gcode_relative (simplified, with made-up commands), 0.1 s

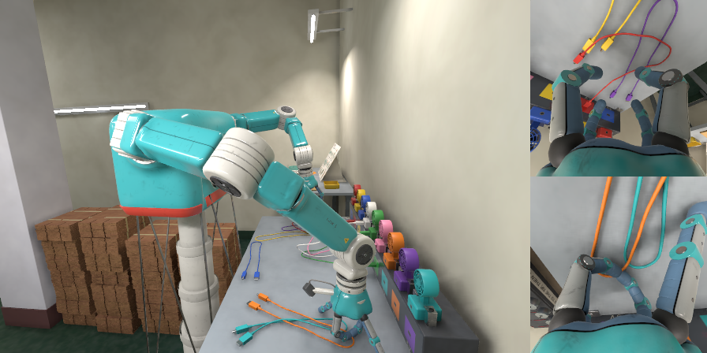R 515 -294 -3, 0 0 -100, 75 66 0, 0, tips 0 -4 109, 93 0 111, 0 5 109, -94 0 111. L 396 288 123, 11 11 -99, -99 1 -11, 60, tips 0 37 123, 36 0 123, 0 -37 124, -36 0 123. Base. Camera 466 -827 465, -22 96 -19, 97 22 -5

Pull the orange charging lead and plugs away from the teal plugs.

T1 G91 G1 X0.3 Y0.4 Z3.5
T1 M100 (thumb) 0.0 -0.4 1.4
T1 M100 (middle) 0.0 -0.3 1.0
T2 G91 G1 X0.0 Y0.0 Z0.0 A0.0 B0.0 C0.0 S60.3
